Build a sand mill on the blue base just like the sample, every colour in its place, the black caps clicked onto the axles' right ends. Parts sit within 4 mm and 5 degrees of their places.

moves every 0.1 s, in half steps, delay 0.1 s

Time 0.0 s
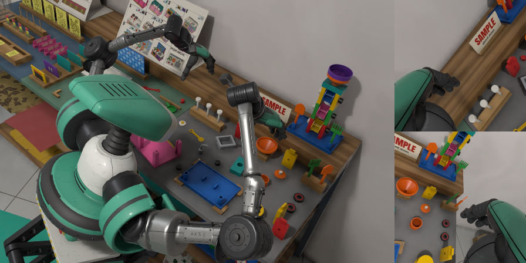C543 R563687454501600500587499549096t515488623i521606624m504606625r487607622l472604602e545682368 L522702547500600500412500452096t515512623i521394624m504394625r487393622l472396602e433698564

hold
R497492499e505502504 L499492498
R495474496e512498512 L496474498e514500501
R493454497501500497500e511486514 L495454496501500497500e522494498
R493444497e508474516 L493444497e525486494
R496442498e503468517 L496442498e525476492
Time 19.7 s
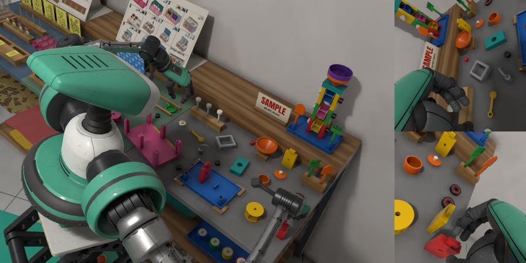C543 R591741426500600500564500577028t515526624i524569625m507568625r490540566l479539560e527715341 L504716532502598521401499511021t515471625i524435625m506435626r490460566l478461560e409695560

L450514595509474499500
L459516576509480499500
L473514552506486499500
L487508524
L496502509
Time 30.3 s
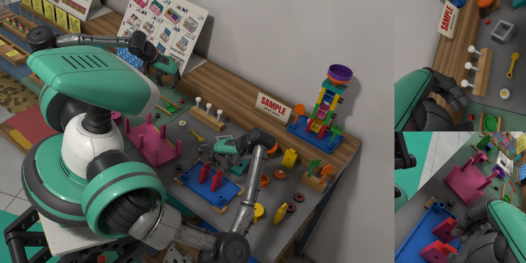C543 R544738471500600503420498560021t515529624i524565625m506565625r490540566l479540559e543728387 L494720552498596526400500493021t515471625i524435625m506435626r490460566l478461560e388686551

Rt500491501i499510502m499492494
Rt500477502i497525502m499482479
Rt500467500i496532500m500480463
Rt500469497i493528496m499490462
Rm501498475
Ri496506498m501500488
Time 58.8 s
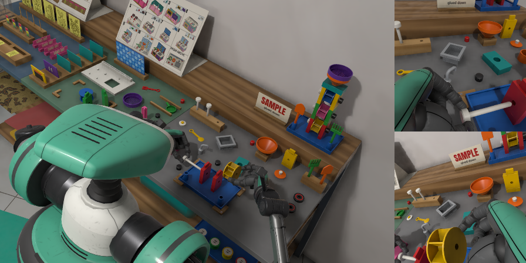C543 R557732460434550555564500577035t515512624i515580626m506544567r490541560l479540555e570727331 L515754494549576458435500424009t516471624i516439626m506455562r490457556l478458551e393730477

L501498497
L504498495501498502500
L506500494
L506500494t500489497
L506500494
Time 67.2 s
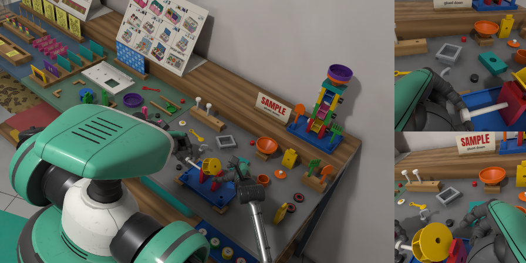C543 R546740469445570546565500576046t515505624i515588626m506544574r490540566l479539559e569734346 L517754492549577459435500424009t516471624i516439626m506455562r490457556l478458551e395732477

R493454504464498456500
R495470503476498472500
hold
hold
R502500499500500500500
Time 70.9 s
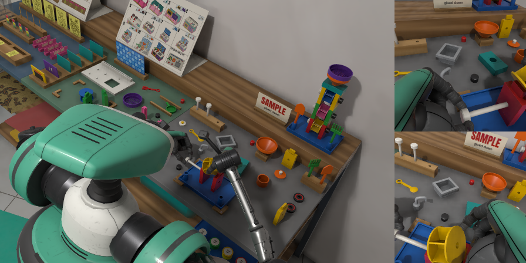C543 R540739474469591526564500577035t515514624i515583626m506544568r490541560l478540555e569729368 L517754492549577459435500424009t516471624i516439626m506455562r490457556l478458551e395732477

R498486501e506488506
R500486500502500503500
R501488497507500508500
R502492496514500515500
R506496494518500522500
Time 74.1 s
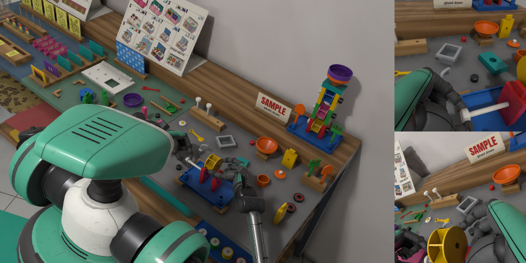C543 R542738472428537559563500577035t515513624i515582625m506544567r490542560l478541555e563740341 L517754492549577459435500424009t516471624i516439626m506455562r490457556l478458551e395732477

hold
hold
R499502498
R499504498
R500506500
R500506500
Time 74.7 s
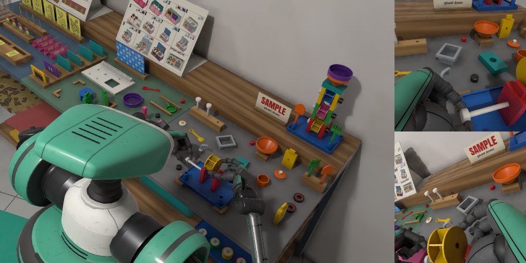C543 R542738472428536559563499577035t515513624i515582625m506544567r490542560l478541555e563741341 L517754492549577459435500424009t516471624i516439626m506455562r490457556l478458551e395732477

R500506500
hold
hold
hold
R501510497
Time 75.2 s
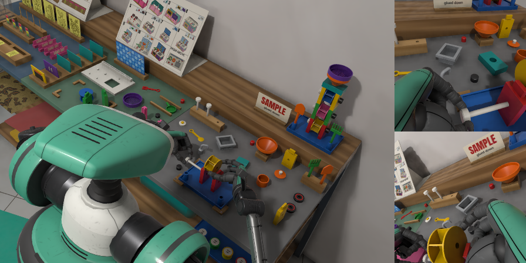C543 R542739472428536559563499577035t515513624i515582625m506544567r490542560l478541555e562741341 L517754492549577459435500424009t516471624i516439626m506455562r490457556l478458551e395732477

R501522497
R502532499e499500494
R500536500e497502495
R500540500e495504496
R499542498e493506497
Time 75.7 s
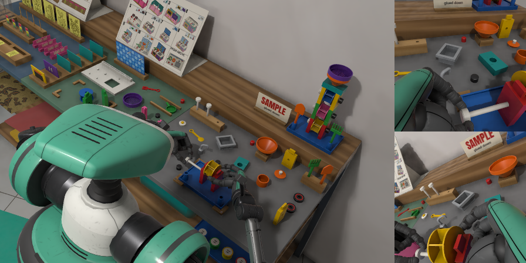C543 R542746472428536559563499577035t515513624i515582625m506544567r490542560l478541555e562741340 L517754492549577459435500424009t516471624i516439626m506455562r490457556l478458551e395732477

R499536498e493506497
R499532498e495504499
R500518500
hold
hold
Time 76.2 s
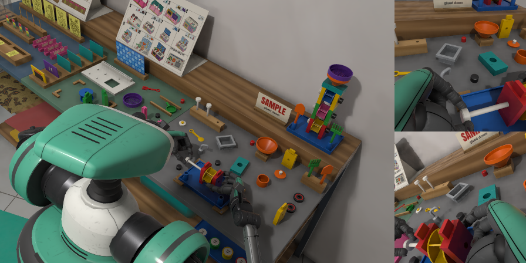C543 R542754472428536559563499577035t515513624i515582625m506544567r490542560l478541555e561742339 L517754492549577459435500424009t516471624i516439626m506455562r490457556l478458551e395732477

hold
Rt501505500 L502500499
R500500500501500502500 L502500496
L506500494
L506498494499500498500
L506498494
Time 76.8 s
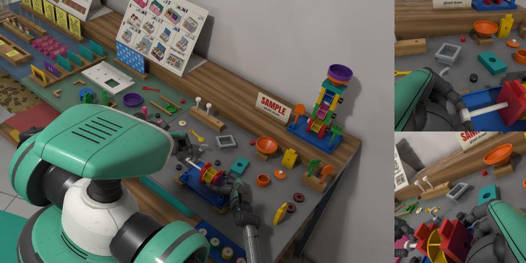C543 R542754472428535559563500577035t515513625i515582625m506544567r490542560l478541555e561742339 L518754491549577459435500424009t516471624i516439626m506455562r490457556l478458551e396732477

L506500494
L506500494
L506500494
L506498494499500498500
L508498493
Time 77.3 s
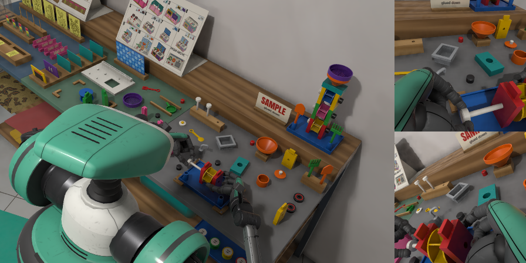C543 R542754472428536559563500577035t515513625i515582625m506544567r490542560l478541555e561742339 L519754490549576458435500424009t516471624i516439626m506455562r490457556l478458551e397733477

L508498493
L508500493
L508500493
L509500492
L509498492
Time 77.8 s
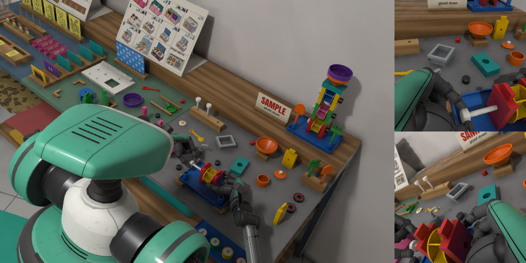C543 R542754472428536559563500577035t515513625i515582625m506544567r490542560l478541555e561742339 L521754488550576458435500424009t516471624i516439626m506455562r490457556l478458551e398735477

L509498492
L509498492
L509500492
L508500493
L508500493
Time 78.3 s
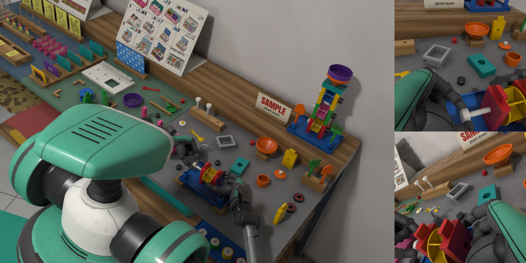C543 R542754472428536559563500577035t515513625i515582625m506544567r490542560l478541555e561742339 L524754486550576458435500424009t516471624i516439626m506455562r490457556l478458551e401736477

L509498492
L509498492
L509500492
L509500492
L509500492
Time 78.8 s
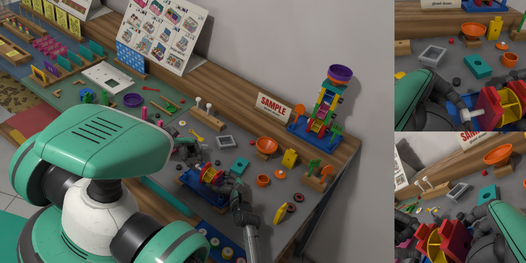C543 R542754472428536559563500577035t515513625i515582625m506544567r490542560l478541555e561742339 L526754484550576458435500424009t516471624i516439626m506455562r490457556l478458551e404738476

L509498492
L509498492
L509498492
L509500492
L508500493
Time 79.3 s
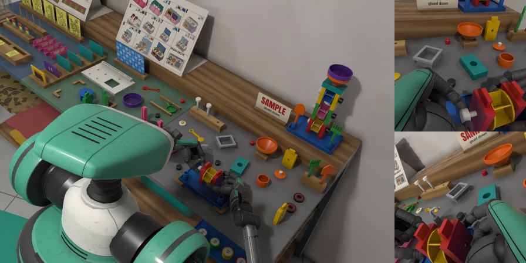C543 R542754472428536559563500577035t515513625i515582625m506544567r490542560l478541555e561742339 L528754482550576458435500424009t516471624i516439626m506455562r490457556l478458551e406739476

L506498494
hold
hold
hold
Rt500502500i500498500 Lt501495499i500506499
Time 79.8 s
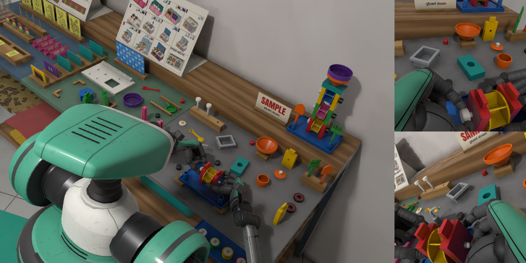C543 R542754472428536559563500577035t515513625i515582625m506544567r490542560l478541555e561742339 L530754481550576458435500424009t516471624i516439626m506455562r490457556l478458551e407740476

Rt500501500i500499500 Lt499500500i500501500
Rt500499500i500501500 Lt500501500i500499500
Rt500498500i500502500 Lt500502500
Rt500497500i500502500 Lt500502500i500498500
Rt500497500i500503500 Lt500502500i500497500
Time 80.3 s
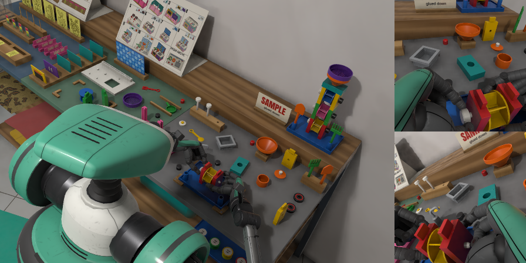C543 R542754472428536559563500577037t515512625i515584625m506544567r490542560l478541555e561742339 L530754481550576458435500424012t515473624i516437626m506455562r490457556l478458551e407740476

Rt500494500i500504500m500500503r500500502l500500502 Lt500506500i500491499m500501504r500502503l500501503
Rm500500505r500499504l500499503 Lt500505500m500500505r500501503
Rm500500505r500499505l501498503 Lt500503500m500502507r500502506l501502505
Rm500500504r500499503l501499503 Li499499500m500501507r500501505l501501503
Rr500500502 Lr500500504l500500503
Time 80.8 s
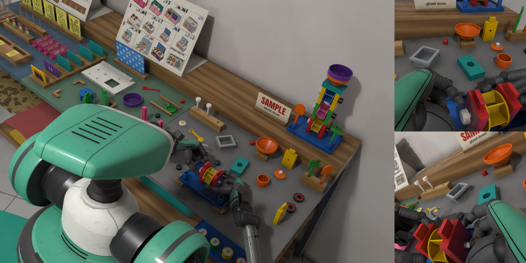C543 R542754472428536559563500577046t515505625i515588625m506543573r490540565l479539558e561742339 L530754481550576458435500424021t515478624i516428625m506457570r490459562l478460556e407740476

Lm500500504r500500502l500500502
Rr500500501 Lr500500502
Ll501500501
R509494495 L495498503r500500502l501500501
R520486483 L487494510r500501501
R529480475 L482492513l500501501
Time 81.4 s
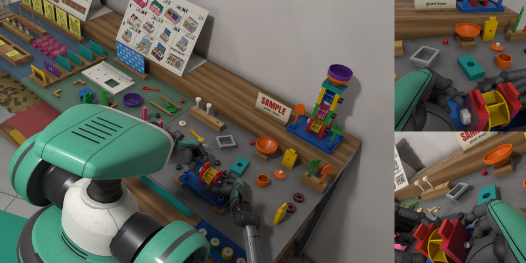C543 R544753471428535559563500577046t515505625i515588625m506543574r490540566l479539559e562741338 L529753482550576458435500424021t515478624i515428625m506457574r490459566l479460559e406739476

R530482472 L482492516
R524486481 L486494511
R511492491
hold
hold
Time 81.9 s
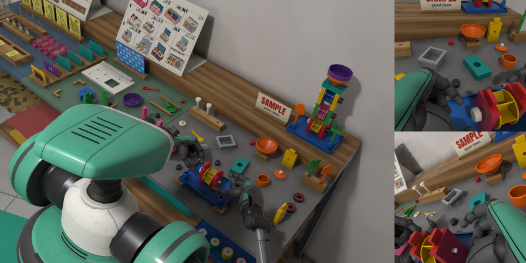C543 R549750466428536559563500577046t515505625i515588625m506543574r490540566l479539559e564737334 L526752484550576458435500424021t515478624i515428625m506457574r490460566l478461559e403737477

hold
R510472489493498488500t500504500i500494500 L484478508505500504500
R517444482483496473500t500510500i500488500 L463454516507502508500
R514426485473494455500t500510500i500487500 L443432522512502512500
R500428496466492448500t500509500i500488500 L431428525514504515500
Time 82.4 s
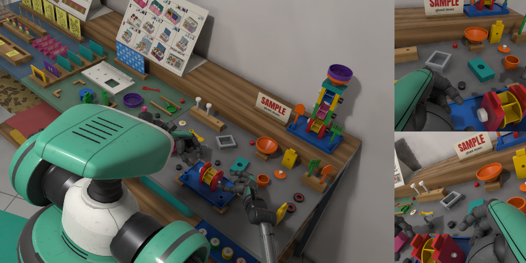C543 R551744464432549555562498579035t515512625i515580625m506543574r490540566l479539559e567733333 L521746487547579460435500424021t515478624i515428625m506457574r490460566l478461559e401734478

R485434507464492445500t500509500i500495500 L424426532518504517500
R471446518463492443500t500500499i500499500 L419430532519506519500
R460458527463492443500t500502499i500494499m500500499r500500499l500500499 L417434534519506519500
R451468534463492443500t500501500i500498500m500500501r500500501l500500501 L413438534520506521500
R443482541463492443500t500504500m500500501 L410444536521506523500
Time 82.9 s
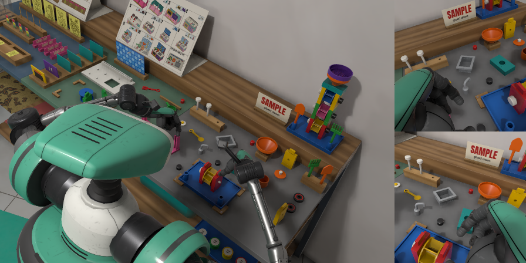C543 R546731467464589529554494584023t515519624i515570625m506543573r490540565l479539559e574725353 L500729495532591473432503427021t515478624i515428625m506457574r490460566l478461559e389718482

R433494548463492443500t500500501r500500501 L409448534522506524500e439414483
R423510554463492443500t500504499i500495499m500500498r500500498l500500498 L405456536523506523500
R416524558465492442500t500502500i499500500m500501500r500500499l500500499e437446650 L403460537523506523500
R412540563467492445500t500504500i500498500e418452638 L402466536524506525500e433350428
R412554563470494450500t500500501i500502500m500500501r500500501e401464623 L402470536524506525500e447362415
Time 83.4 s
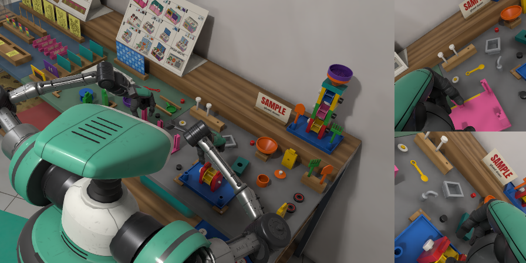C543 R530734479513599498546496589018t515523624i515569625m506544574r490540565l479539559e566714391 L476719505511599491428502431021t515478624i515428625m506457574r490460566l478461559e373692475

R415566561474494457500i500501500e393478602 L399478538524506525500e458396411
R424570555479494466500t500499500e395476582 L399490538523506523500
R439564546486496476500e413484557 L401502537523504523500
R457552533492498486500e433496536 L406510534522504522500
R477532516497498495500 L423516528518504517500
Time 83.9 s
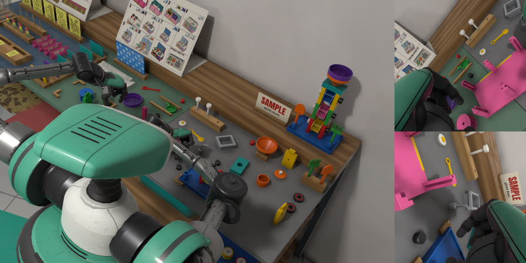C543 R512749492544587480543499590019t515523625i515570625m506544574r490540566l479539559e541706416 L450716515491599513424501435021t515478624i515428625m506457574r490460566l478461559e362667454

R491512505 L444516520512502512500
L470512511505502509500
L489504504
hold
hold
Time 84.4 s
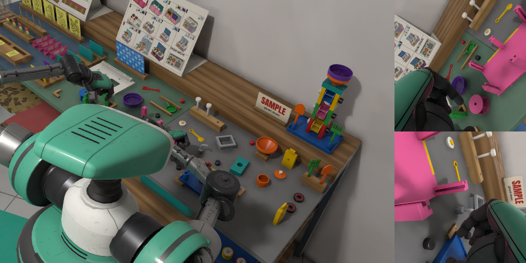C543 R511751494545587480542500591019t515523625i515570625m506544574r490540566l479539559e536706418 L439719519483597520422500437021t515478624i515428625m506457574r490460566l478461559e360663445

R497520499498500501500
R497538499
R496548500
R498544501
R499536498
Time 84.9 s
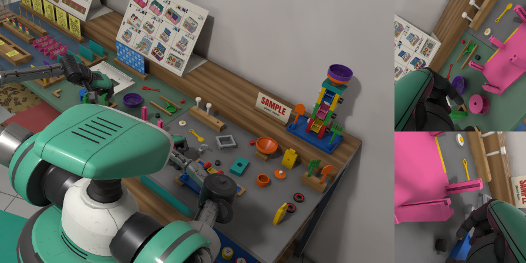C543 R510759494545587479542501591019t515523625i515570625m506544574r490540566l479539559e535709418 L439719519483597520422500437021t515478624i515428625m506457574r490460566l478461559e360663445

R499526498
hold
R500504500
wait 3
R502500499499500498500
Rt500506500i500496500
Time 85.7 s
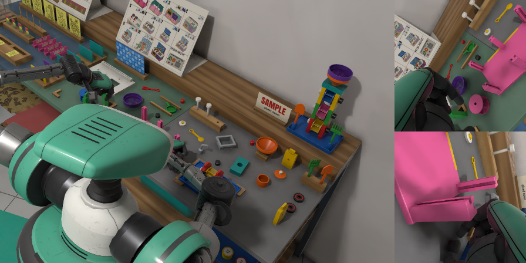C543 R510763494545587479542500591019t515523625i515570625m506544574r490540566l479539559e534712417 L439719519483597520422500437021t515478624i515428625m506457574r490460566l478461559e360663445

R502498499
Rt500505500i500496500
Rt500505500i500496500
Rt500504500i500496500
Rt500504500i500496500
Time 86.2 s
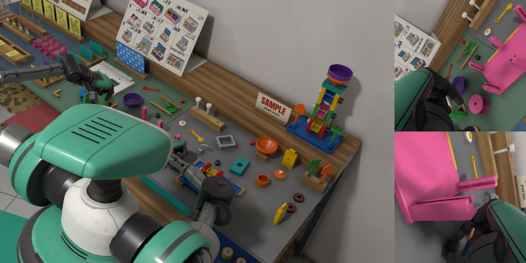C543 R510763494546586479542501591010t515530625i515565625m507543574r490540566l479539559e534712417 L439719519483597520422500437021t515478624i515428625m506457574r490460566l478461559e360663445

Rt500501500i500499500
Rt500504499i500496499m500500498r500500499l500500499
Rm500500497r500500497l500501498
Rt500506499i501495499m500500497l501500497
Rm500500497r500500497l501500498
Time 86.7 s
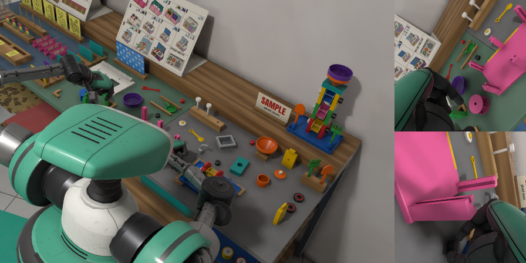C543 R510763494546586479542501591007t515532625i515563626m507544572r490540564l478540558e534712417 L439719519483597520422500437021t515478624i515428625m506457574r490460566l478461559e360663445

Rm500500497l500500498
Rr500501498
R502486499501500502500 L515500493498498497500t500495500i500506500
R502464499 L542502484491498489500t500489500i501511500
R507436496503500505500 L571506474483496484500t500489500i501512500
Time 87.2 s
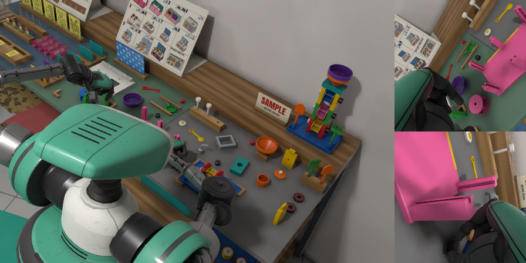C543 R510762494545587479542500591006t515532625i516563626m507544569r490541561l478540555e534712417 L440719519484597519423500437019t515477624i515430625m506457574r490460566l478461559e360663446

R514414492507502512500e543454493 L591512466478496478500t500489500i500506500
R528400485512504521500e568428480 L601518462475494473500t500497500i500505500
R538394477517506527500e582428465 L604522463474494472500t500496500
R549394466522506536500e593454441 L604526463474494472500t500497499i501505499
R560404457525506541500e601486420 L603534461471494471500t500499500i500501500
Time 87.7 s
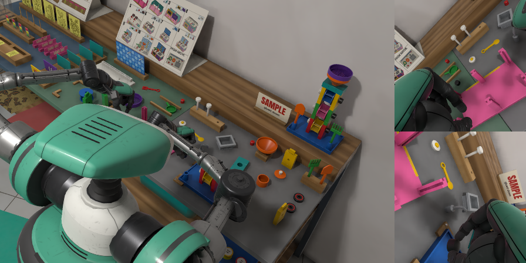C543 R515741491533593486544498590006t515532625i516563626m507544569r490541561l478540555e547699413 L463722510503600500426502433000t515465624i516442626m506457574r490460566l478461559e365673462

R574418448529508548500e602510399 L601536462471494471500t500499500
R583440440532510553500e597536378 L601542462472494473500
R588460437534510556500e584560361 L598544462474492472500
R590484436534510556500 L597550460475492473500
R587508438534510556500 L595552459475494473500
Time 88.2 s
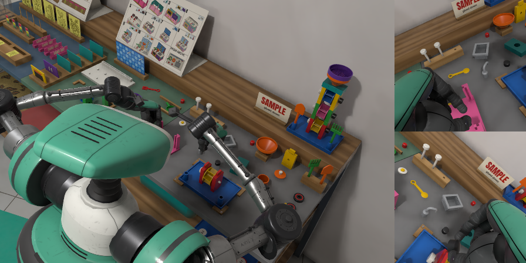C543 R531723478491599512551495586006t515533625i516563626m507544569r490541561l478540555e572704386 L490732499528593476431502428000t515462624i516443626m506457574r490460566l478461559e376701478

R581530441535510558500 L594556458477494474500t500501500
R574556444534508556500 L589560458478494476500
R566580451536508555500 L585564458479494477500e552578494
R550598463533510550500t501504499 L572562461481496481500
R534610475527508545500e475520417 L558554468486498485500
